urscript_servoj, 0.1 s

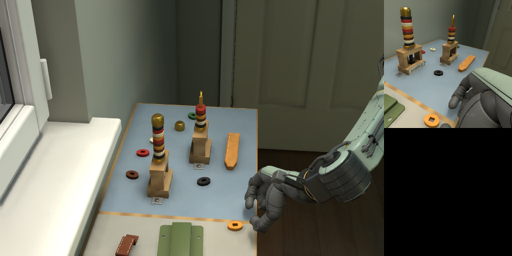R joints -81 -3 86 -44 -96 150, 310 307 27, 42 26 -87, 53 -85 0, 17, tips 22 31 129, 23 82 131, 8 52 89, -13 48 80. Torso joints 772. Camera 33 1152 813, 37 -76 -54, -90 -43 0
servoj([-1.4145, -0.0561, 1.4964, -0.7699, -1.6808, 2.6152])
rq_move(217)
set_thumb([0.022, 0.031, 0.129])
set_index([0.023, 0.082, 0.131])
set_middle([0.008, 0.052, 0.089])
set_ring([-0.013, 0.048, 0.080])
set_torso([0.772])

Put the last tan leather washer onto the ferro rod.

servoj([-1.4075, -0.0573, 1.5022, -0.7616, -1.6794, 2.6016])
set_thumb([0.023, 0.032, 0.129])
set_middle([0.007, 0.053, 0.088])
